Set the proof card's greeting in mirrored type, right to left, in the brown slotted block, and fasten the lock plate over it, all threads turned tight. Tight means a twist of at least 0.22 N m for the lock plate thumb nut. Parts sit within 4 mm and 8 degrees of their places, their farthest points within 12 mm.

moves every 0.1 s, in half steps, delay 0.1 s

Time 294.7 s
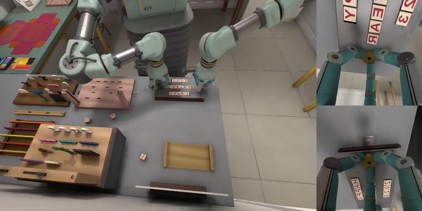C561 R491650362501600500568500574021t500482646i517507645m487512645e423594343 L542650357500600500447500585020t500517646i515492645m481494645e601558376

R498496501500514500500 L504496500499514498500
R501498502500494500500 L501498502500494500500
Rt501521489m515476485
Lt499481490i480511488m530506484
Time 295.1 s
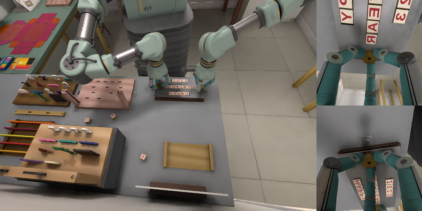C561 R491650362500600500568500574020t500481646i517507645m486511645e423594343 L541650357500600500447500585020t500517645i515492645m481493645e600558376

hold
hold
L504498500500508500500
Rt501521489i474491485m515476486 L506498499500514500500
L506498499500518500500t499482490i479511487m530506483
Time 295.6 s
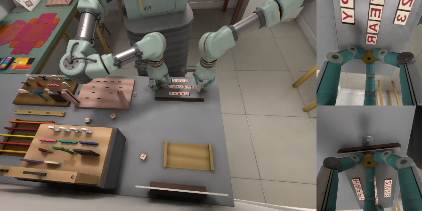C561 R491650362500600500567500574020t500481646i517507645m486510645e423594343 L541650357500600500449499586020t500517645i515492645m481493645e600557376

L506498499497520499500
Rt501521489m515475485 L506498499497518499500t499482490
R501498502500500500500 L501498502500500500500t499482490
Lt499482490m531505483
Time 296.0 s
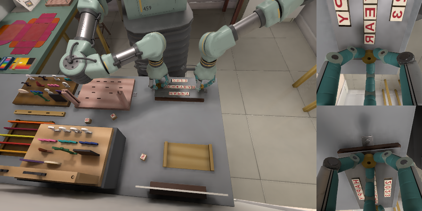C561 R491650362501600500567500574020t500481646i516508645m486510646e423594343 L541650357500600500458500591020t500517645i515492645m481493645e600557376

Lt499483490
Rt501521489i475492485m514475485 Lt499483491
Rt501521489 Lt498483491i479512487
Rt501521489m514474485 Lt498483491
Rt501521489 L504498500500506500500t498484491
Rt501521489 L506498499497510499500t498484491
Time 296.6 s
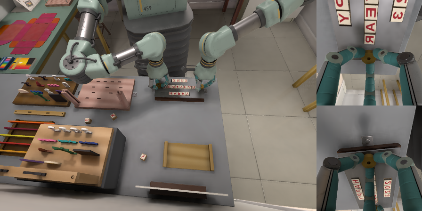C561 R491650362501600500566500575020t500481646i516508645m485510646e423594343 L541650357500600501454499589019t500516645i515492645m481492646e600557376

Rt501522489 L508498498497516499500t498484491m531505482
Rt501522489m514474485 L508498498499518498500t498483491
R501498502500500500500t501522489 L501498502500498500500t498483491
Rt501522488 L501498502500490500500t498483491
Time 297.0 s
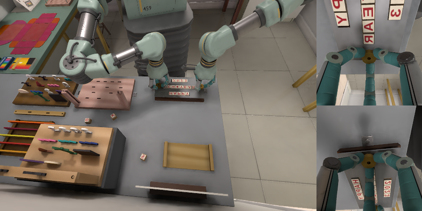C561 R491650362501600500566500575020t500481646i516508645m485509646e424594343 L542650357500600500462500592020t500517645i515492645m482492645e600557375

Rt501522488 L501498502t498483491m532505482
Rt502522488i475492486 Lt498484491
Rt502522488m514475485 Lt498484491
Rt501516492i482493491m514485490 Lt499489495i485508492m523506489
Rt500505498i495498498m503494498 Lt500497499i495503498m507501498
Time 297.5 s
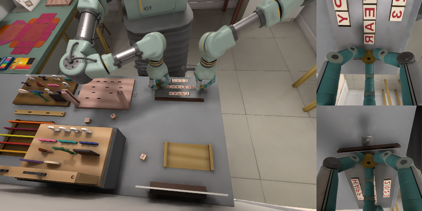C561 R491650362501600500566500575021t500480646i516508645m485510646e424594343 L541650357500600500456500590020t500517646i516492645m482491646e600557376

R501496502t500499500i501500500m499500500 L501496502t500501500i501500500m499500500
R501494502t500498500i501501500m497500500 L501494502t500502500i502499500m499498500
R500492500t500500499i499501500m499499500 L501492502t500499499i500500499m501499499
R499486503t500499500i500501500m499500500 L499486503t500500499i500500499m500499499
R498476504t500493500i505504500m494503500 L499476503t500507500i506496500m495497500
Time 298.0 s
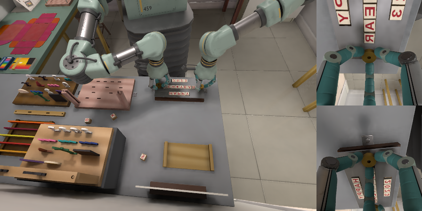C561 R491649362501600500566500575026t500478646i519509646m483510646e424593343 L542649357500600500457500590024t500519646i517491645m481490645e600556376

R495460503t500482500i515510500m486508501 L501458502t500519500i516490501m486491501
R492444502t500485500m485508501 L505444501m488492501
R488432503i510506500m489506500 L510432501t500511501i510493501
R486428504t500498500 L513428502
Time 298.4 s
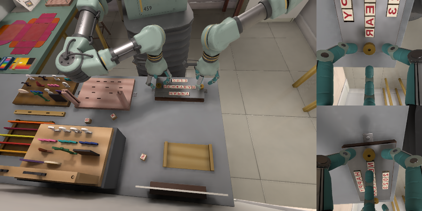C561 R490640362501600500566500575057t500462647i532518646m469518647e423587341 L543640357500600500457500590057t500537646i532482646m469482646e602550379

R486434504 L513434502
R486446504 L510444501
R490460503 L507460500
R492474502 L504474500
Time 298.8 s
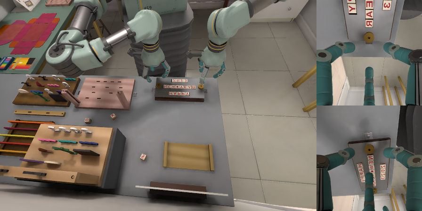C561 R487630363501600500566500575060t500462647i533518646m467519646e422580340 L545630357500600500457500590059t500538647i532481647m468481646e604543383

L503488501
hold
hold
hold
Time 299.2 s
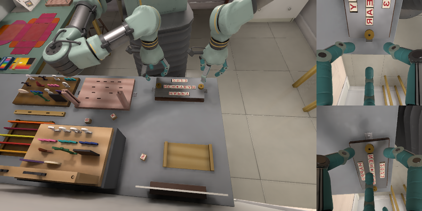C561 R487628362501600500566500575060t500462647i533518646m467519646e421579340 L545628357500600500457500590059t500538647i532481647m468481646e605542384

hold
hold
hold
hold
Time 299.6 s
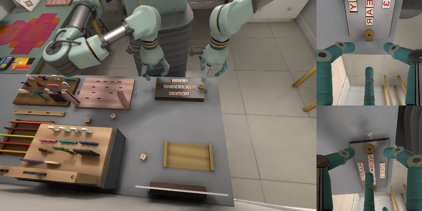C561 R487628363501600500566500575060t500462647i533518646m467519646e421579340 L546628357500600500457500590059t500538647i532481647m468481646e605542384

hold
hold
hold
hold
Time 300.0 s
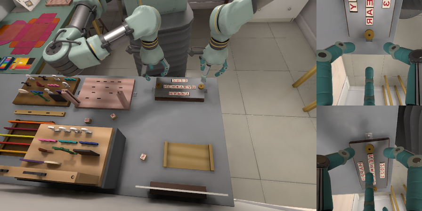C561 R487628362501600500566500575060t500462647i533518646m467519646e421579340 L546628357500600500457500590059t500538647i532481647m468481646e605542384

done
